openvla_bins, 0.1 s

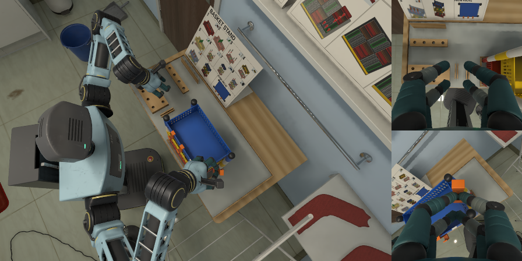R 45 119 650, 50 -6 87, 0 100 7, 0, tips 19 -5 130, 19 10 130, -19 4 130, -19 -6 130. L -137 -182 869, 34 4 94, 55 80 -24, 22, tips 18 19 131, 19 -19 131, -19 -19 131, -19 19 131. Base. Camera 1066, 4 -31 -95

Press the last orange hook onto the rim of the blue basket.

113 128 136 117 131 107 0 128 128 128 128 128 128 128 128 128 128 128 128 128 128 128 128 128 128 50 128 128 128 128 128 128 128 128 128 128 128 128 128 128 128
